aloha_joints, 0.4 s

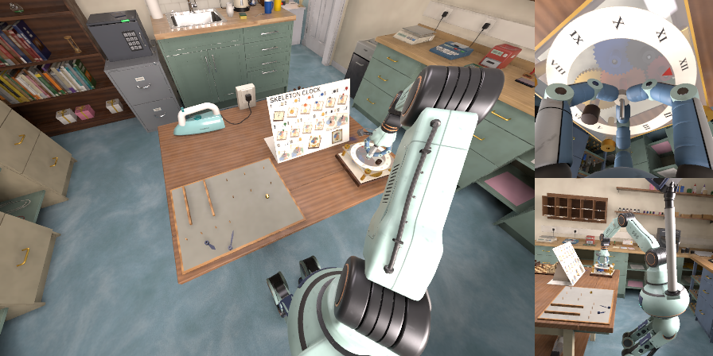R joints 51 42 78 9 54 10, 351 -469 78, -1 -1 -100, 40 -92 0, 12, tips 0 -16 132, 11 6 132, -13 6 132. Torso joints 222. Base. Head -24 55. Camera 41 180 679, 52 -23 -82, -41 -91 0
[0.894, 0.742, 1.354, 0.157, 0.941, 0.179, 0.09, 0.000, -0.016, 0.132, 0.011, 0.006, 0.132, -0.013, 0.006, 0.132, 0.222, 0.000, 0.000, 0.000, -0.420, 0.960]

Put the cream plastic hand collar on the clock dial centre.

[0.894, 0.739, 1.356, 0.158, 0.942, 0.156, 0.14, 0.000, -0.020, 0.132, 0.016, 0.008, 0.133, -0.017, 0.009, 0.133, 0.222, 0.000, 0.000, 0.000, -0.418, 0.958]
